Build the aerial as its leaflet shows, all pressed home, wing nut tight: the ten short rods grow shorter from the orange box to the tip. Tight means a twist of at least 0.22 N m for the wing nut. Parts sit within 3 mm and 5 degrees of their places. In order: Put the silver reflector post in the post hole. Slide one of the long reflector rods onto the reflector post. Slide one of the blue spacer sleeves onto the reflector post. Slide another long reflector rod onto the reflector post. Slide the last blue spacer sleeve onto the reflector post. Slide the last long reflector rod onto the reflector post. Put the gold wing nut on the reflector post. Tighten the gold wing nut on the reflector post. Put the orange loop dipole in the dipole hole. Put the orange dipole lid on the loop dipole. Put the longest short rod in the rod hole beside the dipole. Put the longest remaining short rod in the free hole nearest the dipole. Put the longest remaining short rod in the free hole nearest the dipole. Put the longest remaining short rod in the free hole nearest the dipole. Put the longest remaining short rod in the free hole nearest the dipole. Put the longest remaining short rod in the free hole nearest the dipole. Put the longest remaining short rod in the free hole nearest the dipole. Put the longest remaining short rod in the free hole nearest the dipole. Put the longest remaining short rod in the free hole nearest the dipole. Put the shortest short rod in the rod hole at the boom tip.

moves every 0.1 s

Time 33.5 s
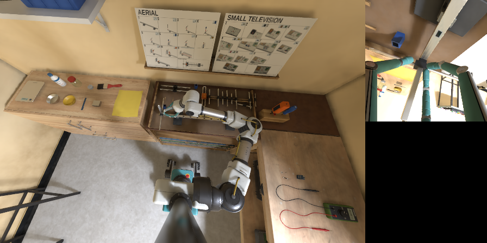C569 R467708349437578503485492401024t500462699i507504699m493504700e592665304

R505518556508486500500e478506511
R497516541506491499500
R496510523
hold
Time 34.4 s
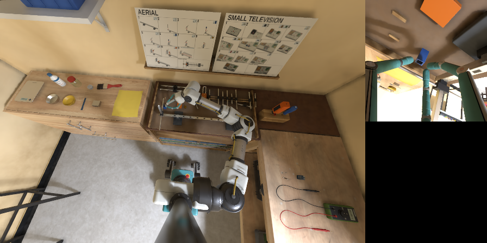C569 R468714365437578501499500400024t500462699i507504699m493504700e585667307

R491508499
R484517499500501500500
R479523499
R480521499
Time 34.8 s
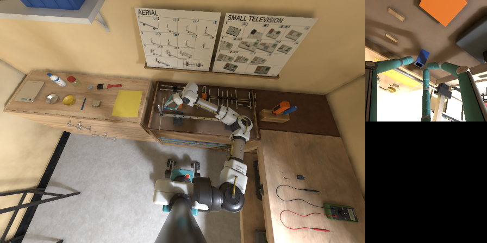C569 R465718365437578501498500400024t500462699i507504699m493504700e582669308

R487514499
hold
hold
R498499499m498500500
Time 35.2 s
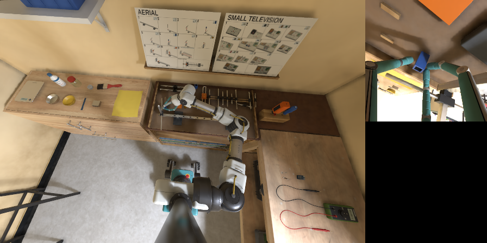C569 R462722365437578501498500400023t500462699i507504699m494504699e580671308

Rm497500500
Rm495500500
Rm494501501
Rt500505500i496498500m502498501
hold
Rt500505500m503498500
Rt500505500i497499500m503498500
